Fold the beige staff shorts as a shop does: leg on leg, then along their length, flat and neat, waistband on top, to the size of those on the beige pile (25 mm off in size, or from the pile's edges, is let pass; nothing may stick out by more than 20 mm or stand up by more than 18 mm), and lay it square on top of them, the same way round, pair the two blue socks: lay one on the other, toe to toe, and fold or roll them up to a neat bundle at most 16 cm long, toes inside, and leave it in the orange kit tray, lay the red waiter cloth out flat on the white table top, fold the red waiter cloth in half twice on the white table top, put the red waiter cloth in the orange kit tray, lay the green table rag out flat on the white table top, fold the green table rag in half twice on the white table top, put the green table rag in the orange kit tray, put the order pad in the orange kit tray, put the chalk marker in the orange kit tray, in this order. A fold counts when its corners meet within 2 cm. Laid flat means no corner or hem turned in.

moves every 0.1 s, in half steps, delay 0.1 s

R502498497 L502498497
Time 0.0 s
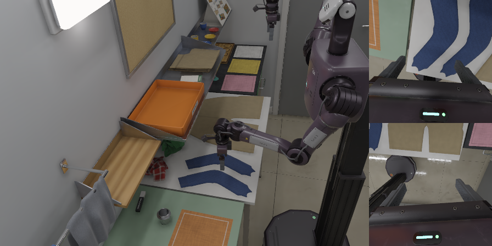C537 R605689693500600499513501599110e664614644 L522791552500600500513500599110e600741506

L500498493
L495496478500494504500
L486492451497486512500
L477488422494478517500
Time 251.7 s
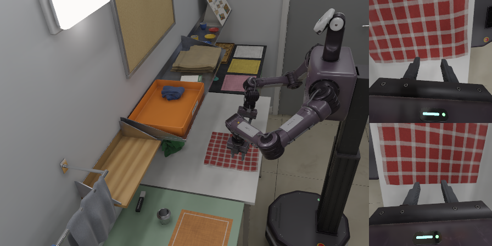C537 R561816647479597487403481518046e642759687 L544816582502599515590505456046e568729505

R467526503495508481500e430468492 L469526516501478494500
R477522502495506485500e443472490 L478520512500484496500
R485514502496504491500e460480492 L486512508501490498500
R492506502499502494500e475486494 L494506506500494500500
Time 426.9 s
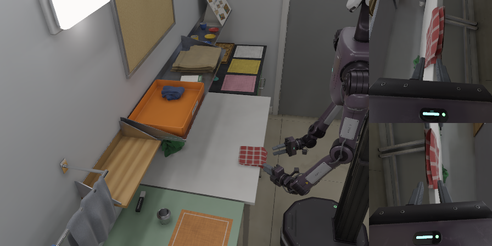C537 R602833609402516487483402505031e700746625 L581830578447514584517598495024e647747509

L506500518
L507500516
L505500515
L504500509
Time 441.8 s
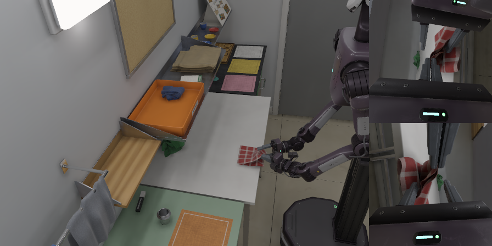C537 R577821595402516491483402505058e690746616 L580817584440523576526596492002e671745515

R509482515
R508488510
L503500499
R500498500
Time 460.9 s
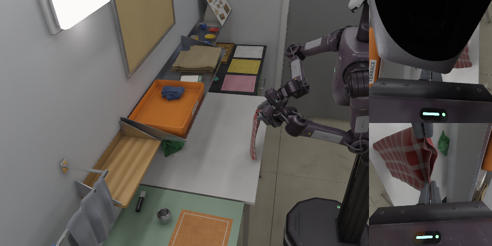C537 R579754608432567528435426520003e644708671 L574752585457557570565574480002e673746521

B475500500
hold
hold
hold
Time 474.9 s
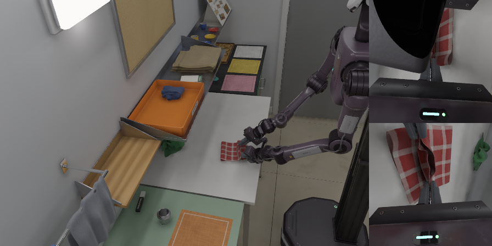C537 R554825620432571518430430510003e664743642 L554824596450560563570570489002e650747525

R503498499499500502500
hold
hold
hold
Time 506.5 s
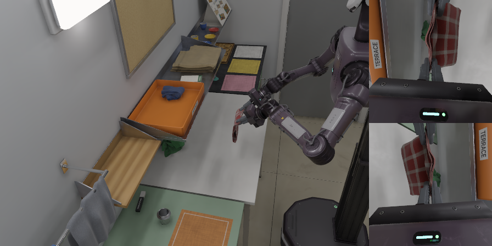C537 R552756610419555482442421518005e672732671 L545756587430560540558579483004e607715478

R478420470503500507500 L478422470501500506500e496476483
R478422467 L477422469501498506500
R478422467501500506500 L475422468501498506500
R478422470501500506500 L477424469501500506500
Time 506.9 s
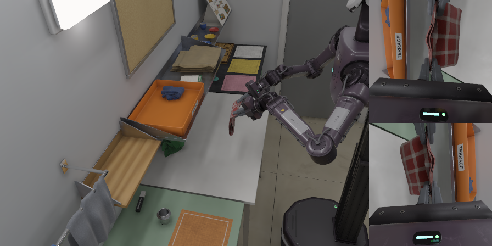C537 R547739603417552483445418516005e662733666 L540738580427556540555582484004e607709474

R478422470501500506500 L477422469501500506500
R478422470501502506500 L477422469501500506500
R476422471501502506500 L477424469500500504500
R476424471501500506500 L474422470500500504500
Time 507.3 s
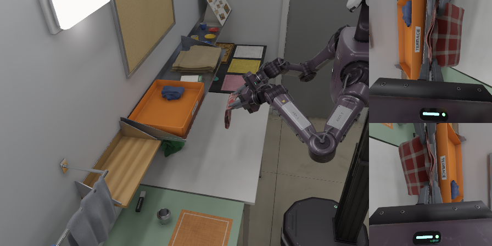C537 R541721596414549484449416516005e651732658 L534722573425552541551585485004e605705471

R476422471501500506500 L474422470501500506500
R476424474501500506500 L475424473
R479428477 L479426477501500503500
R482432484 L480432483
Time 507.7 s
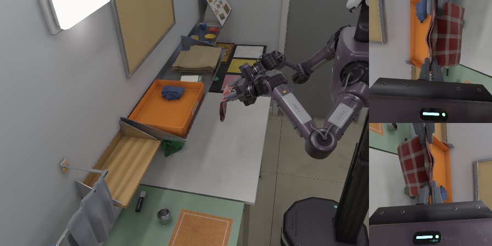C537 R535705589413546484452414515005e639728647 L527705567424550542548586486004e603699471

R486442489 L484444488
R490454494 L488454493
R495470497 L495468497499498502500
R498480499 L498480499
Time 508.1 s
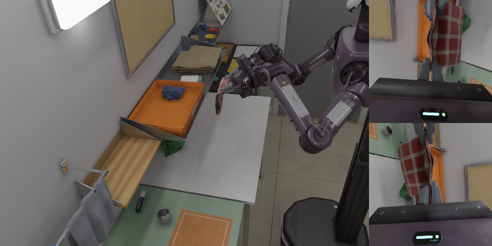C537 R531693586413546484452413514005e631724637 L523693563424549542548587486004e598695473

L502490501
hold
L504498500
hold
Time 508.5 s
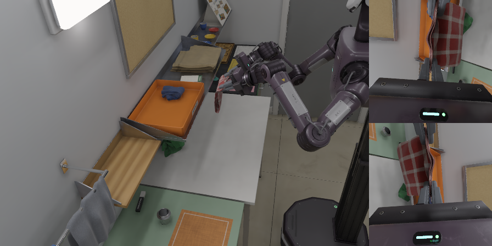C537 R530691586412546484452413515005e630723636 L522690563423549541548587486004e597694474

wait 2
R507496504 L505498503
R507496507 L507496504
L505496503
hold
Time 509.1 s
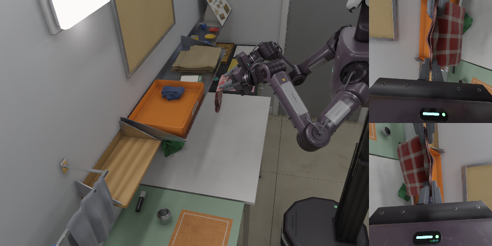C537 R530690586412546484452413515005e630723636 L523690563423549541548587486004e597694474

hold
hold
B503501500
B510503500
B518504500
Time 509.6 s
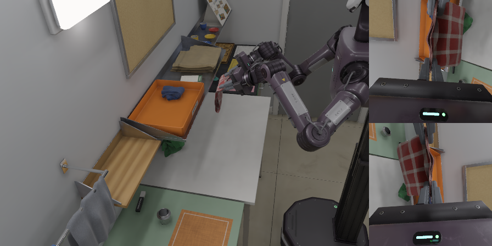C537 R530690586412546484452413515005e630723636 L522690563423549541548587486004e597694474

B524506500
B530508499
B536510499
B540510499
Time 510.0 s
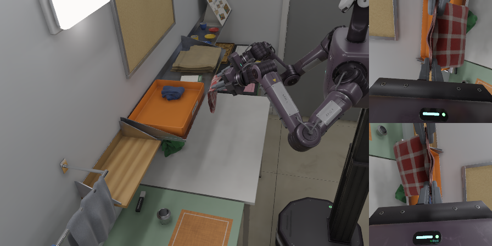C537 R519690587412546484452413515005e619723636 L512690564423549541548587486004e586694475

B542511500
R508496503 B544512500
B545512499
B544511499
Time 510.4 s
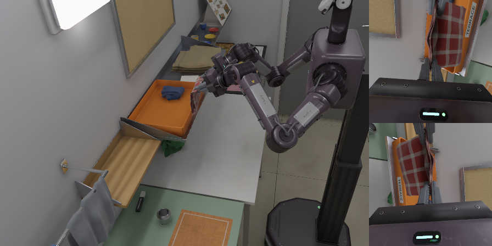C537 R500690587412546484452413515005e600723637 L493690564423549541548587486004e567694475

B543511499
B540510499
B535509500
B529508500
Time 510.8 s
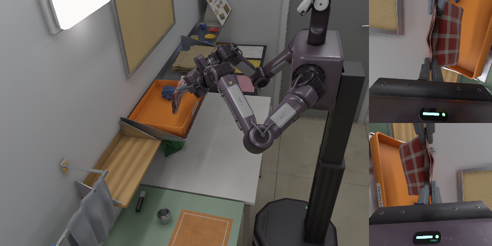C537 R480690589412546485452413515005e581723638 L473691566424549542548587486004e547694476

B523506500
B517504500
B510503500
hold
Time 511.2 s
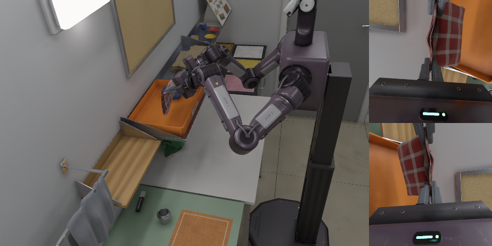C537 R469690589412546485452413515005e570723638 L462691566424549542548587486004e536694477

hold
hold
hold
hold
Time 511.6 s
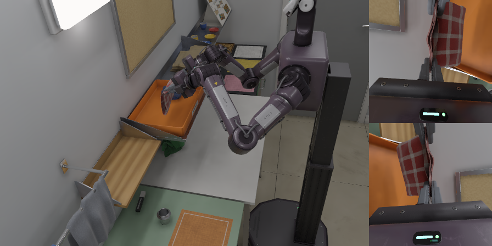C537 R469690589412546485452413515005e569723638 L462690566423549542547587486004e535694477

hold
hold
hold
hold
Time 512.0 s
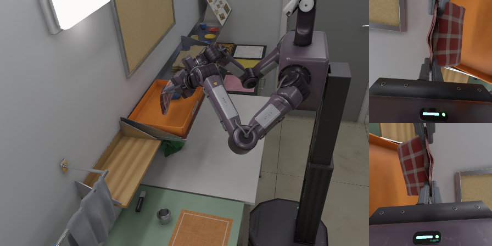C537 R469690589412546485452413515005e569723638 L461690566423549542548587486004e535694477

hold
hold
hold
hold
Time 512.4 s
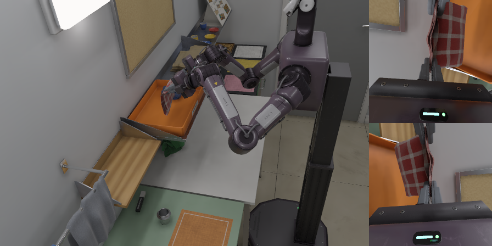C537 R469690589412546485452413515005e569723638 L461690566423549542548587486004e535694477

hold
L503498502
hold
hold
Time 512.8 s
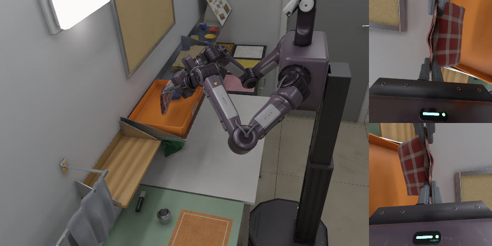C537 R469690589412546485452413515005e569723638 L461690566423549542548587486004e535694477

R503498502
hold
hold
hold
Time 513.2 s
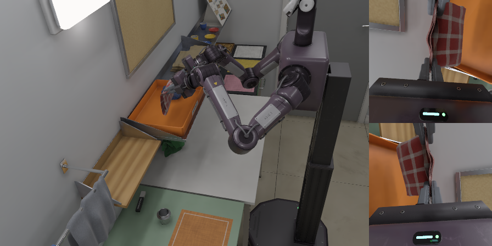C537 R469690589412546485452413515005e569723638 L461690566423549542548587486004e535694477

hold
hold
hold
hold
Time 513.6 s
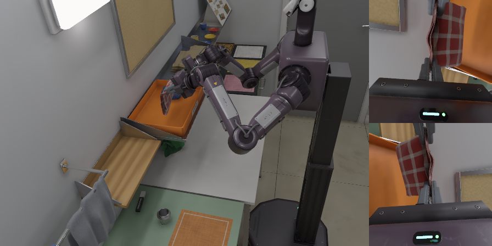C537 R469690589412546485452413515005e569723638 L461690566423549542548587486004e535694477

hold
hold
hold
hold
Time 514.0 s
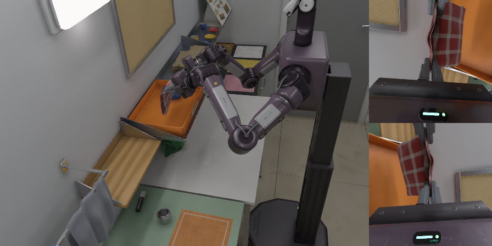C537 R469690589412546485452413515005e569723638 L461690566423549542548587486004e535694477

R501498503 L501498503
R495498504 L495498504
R485498509 L484498507
R475500510 L474500508
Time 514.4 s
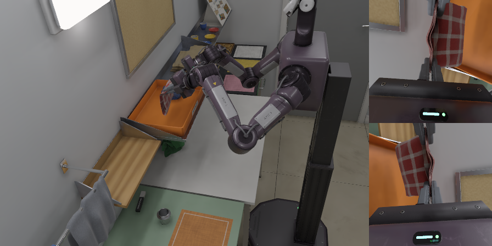C537 R467690589412546485452413515005e569722638 L460690567423549542548587486004e535694477

R468502511 L468500511
R465502514 L464502513498500499500
R465502514500500500500 L465502511
R465502514 L465502511
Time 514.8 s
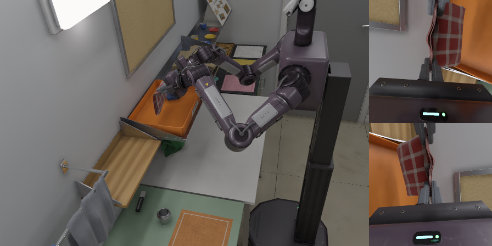C537 R459691592413546485452414515005e566719640 L451691569424550541549586485004e532695481

R467504512498500499500 L466504509
R467504512 L466504509500500500500
R465506511 L465506511
R464506513501500498500 L465508511498500499500
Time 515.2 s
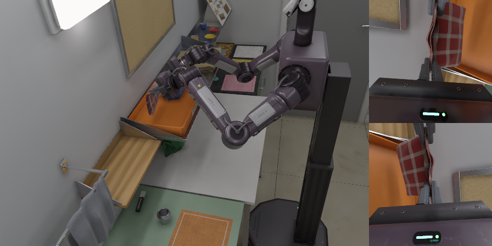C537 R451693594413547484451414515005e563715641 L443693571424550542549586485004e530695485

R465510514499500497500 L465508511499498497500
R467510512 L465510511
R467512512498500499500 L465514511498500499500
R467514512499500497500 L468514511499500497500
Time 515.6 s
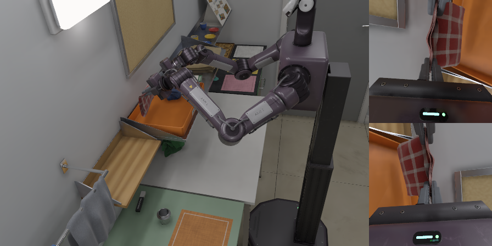C537 R442695596414548484450415516005e560710641 L434696573425552541551585484004e527695490

R468518511499500497500 L469516509499500497500
R470520510498500496500 L471520508498500496500
R475522510499500494500 L473520509498500496500
R478526510499500494500 L476524509498500496500
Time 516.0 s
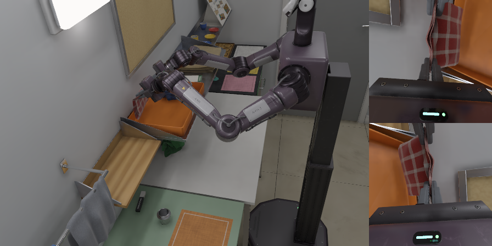C537 R434700598415551483447417517005e557706640 L426700575427555541553583484004e524694495

R481530507499500494500 L481530507499500494500
R487534506498500492500 L486534503498498492500
R501536503496500491500 L499536502496498491500
R514536500496500488500 L513536498496500488500
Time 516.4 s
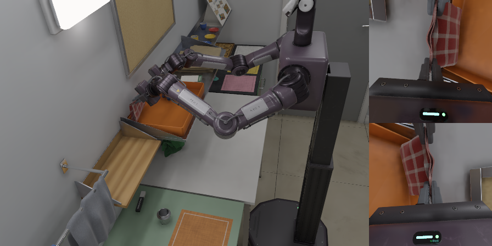C537 R429707599418555483443420518005e555702638 L421707577430559540558580483004e523694500

R525534497495500485500 L525532494495500485500
R532524494496500483500 L530524493494500482500
R537522493494500482500 L536520492494500482500
R539520494494500482500 L540518489494500482500
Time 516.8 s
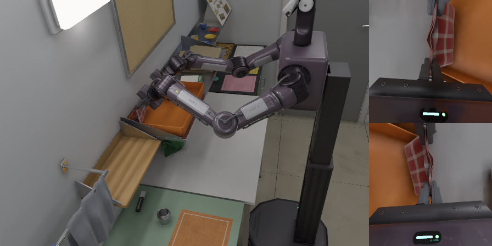C537 R434714598425563481434427520005e556704636 L426714575437568538566572480004e522694501

R540520492494500482500 L540520489493500484500
R537522493496500483500 L539522491493500484500
R536522494496500483500 L536524492494500482500
R536524494496500483500 L536524492496500483500
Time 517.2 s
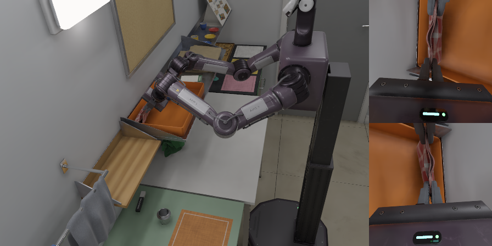C537 R441719596433571478426437523005e557707633 L434719573446577535574563477004e522694501

R535526493495500485500 L536524492495500485500
R535526493495500485500 L533526492495500485500e495490504
R535526493496500483500 L533526492495500485500e494484501
R533526492495500485500 L533526492495500485500e495480497
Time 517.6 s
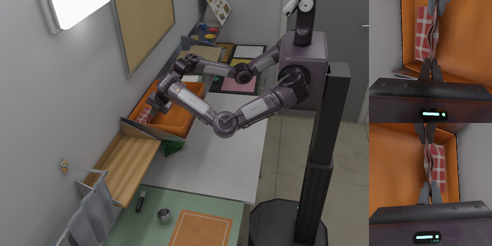C537 R448725593441577475419447525005e559710630 L440725571455583532581553475004e522694501

R532530494495500485500 L533528492495500485500e495478497
R532528494495500485500 L531528491495500485500e494482501
R532528494498500485500 L530528493495500485500e496486502
R532530494497500486500e498496496 L530528493495500485500e495484504
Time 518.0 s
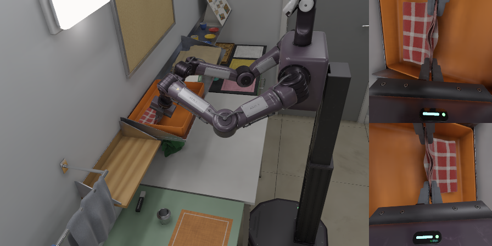C537 R454732592450582472414457527005e560713626 L447732569464589529586543474004e522690499

R529526495496500488500e495492504 L529526492496500488500e496484502
R525522497497500489500e494490506 L526520495496500491500e497486501
R520514498498500492500e493492503 L520514498497500493500e496488502
R514508500 L514508497e496490502
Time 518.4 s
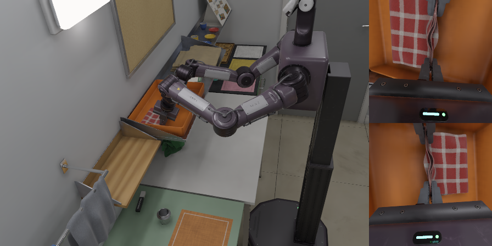C537 R459737590457585471411464527005e561713625 L452737567471592527589536473004e522688497

R512506500 L508504498499500497500
hold
L507502500
hold
R509506501499500497510 L507502500498500499510
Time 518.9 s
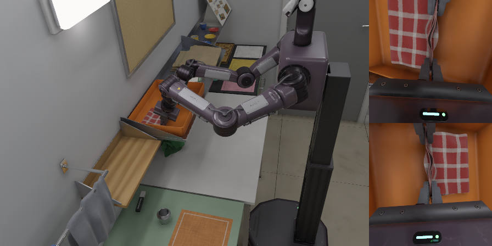C537 R460738590457585471411464528005e561714625 L452738567472592527590535473005e522686496

R509502501499500497504 L507500500498500499504
R509500501500500496511e490484505 L507496500499500497511e495488509
R507494500 L507494500e494482506
R504488500498500499509 L507492500498502499519e495486509
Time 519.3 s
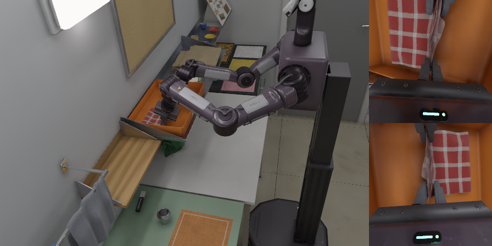C537 R460738590458586471410465528014e561713625 L453738567472592527590535473008e522686496

R507490500 L509492501e497490505
R514492500500500500508e494492506 L513492501500500500525e498488499
R517494499e495494509 L515494498e500488496
R514492500e494492510 L515492498e499490497
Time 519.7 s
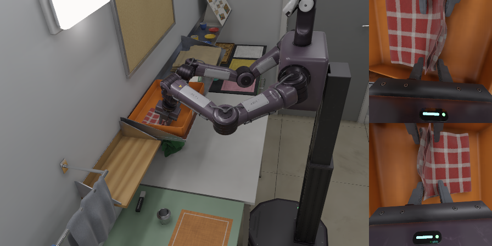C537 R462737589458586471410466528032e561713625 L454736566473592527590534473032e522683495

R513494498e489484521
R507496500e482474536
Re483468543 L503498502
Re484466542
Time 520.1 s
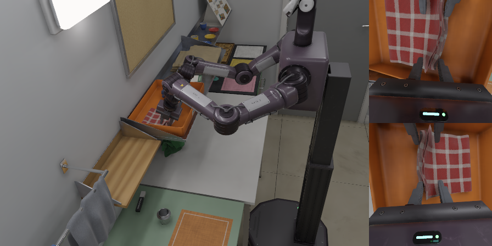C537 R463736589458586471410465528032e559710629 L455736566473592527590534473032e522682493

Re485466540
Re486464538
Re488462535
R504496500e487460532
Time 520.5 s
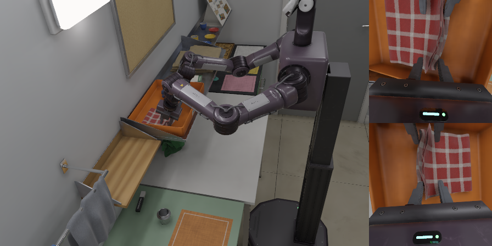C537 R463736589458586471410466528032e556704638 L455736566473592527590534473032e522682493

Re488458530
Re490458527
R504496500e491456523
Re492454521
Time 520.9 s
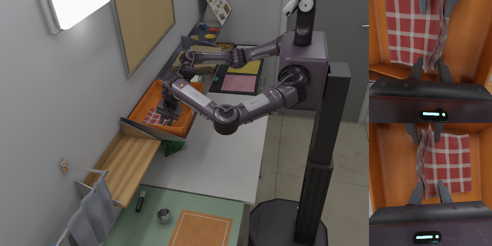C537 R463736589458586471410466528032e554696646 L455736566473592527590534473032e522682493

Re493454519
Re493454512
Re492438516
R504498505499498502503e495444516
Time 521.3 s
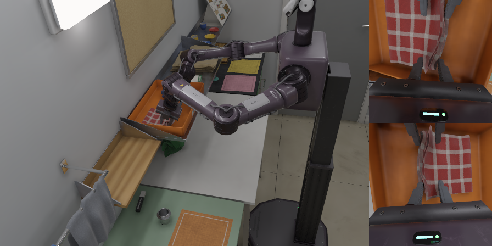C537 R463736589458586471410466528032e553687650 L455736566473592527590534473032e522682493

R507496500e497468505 L506496501
R511490502500500500500e497482498 L509490501
R513484498 L513482498e499484497
R513478498501500503500 L514476497501500503500e501476491
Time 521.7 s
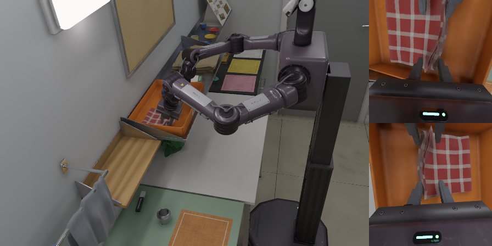C537 R464735589458586471410466527035e553679654 L456735566473592527590534473032e523681493

R514468500501500506500 L513470498501500506500e504478490
R514462500502500508500 L514462500502500508500e505476489
R514452497503500511500 L513452501503500511500e508466479
R514444500505500515500 L514444500503500514500e509466477
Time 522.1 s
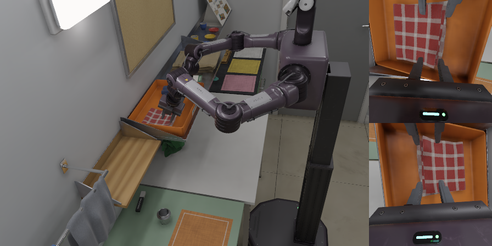C537 R466728588454584472412461527035e554677656 L458728565468591528588539473032e524676489

R514430500505500519500 L515432498505500519500e515476472
R518424497507500523500 L517424499507500523500e519482469
R517444499506500518500 L517442499506500518500
R509474501502500508500 L509472501504500509500
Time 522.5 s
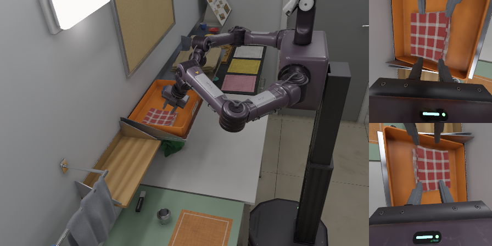C537 R469713587442578475419447525035e555672661 L461713565455584531581553475032e528670481

hold
hold
R502500501 L501500503
hold
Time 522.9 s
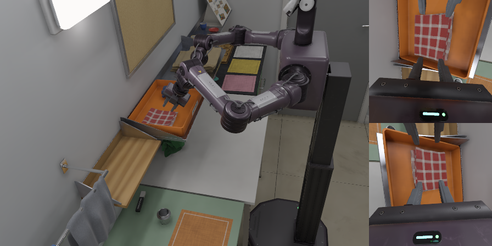C537 R468712588441577476420446525035e556671662 L461712565453582532580555476032e529670480

hold
R510494499 L509494501
hold
hold
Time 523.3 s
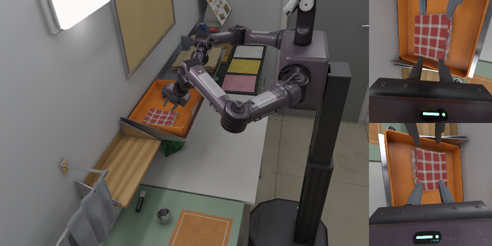C537 R470711587440577476420446525035e556671662 L462711564453582532580555476032e529670480

R502500501
L503500502
hold
B497496500
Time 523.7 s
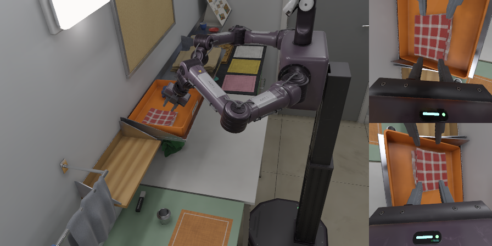C537 R469712587441577476420446525035e556671662 L461712565454582532580555476032e529670480

B490487500
B481477500
B474467499
B468460499
